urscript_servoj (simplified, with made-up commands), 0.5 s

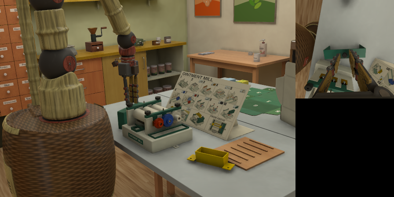R joints -27 -3 39 115 0 29 90, 382 177 833, 0 0 -100, 89 45 0, 30. Torso joints 144. Base. Camera -219 -1152 1254, 44 85 -28, 88 -47 -6
servoj([-0.4645, -0.0508, 0.6837, 2.0057, 0.0015, 0.5015, 1.5691])
rq_move(196)
set_torso([0.144])
set_base([0.000, 0.000, 0.0000])

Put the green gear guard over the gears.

servoj([-0.4636, -0.0364, 0.7014, 2.0033, 0.0067, 0.4646, 1.5638])
rq_move(239)
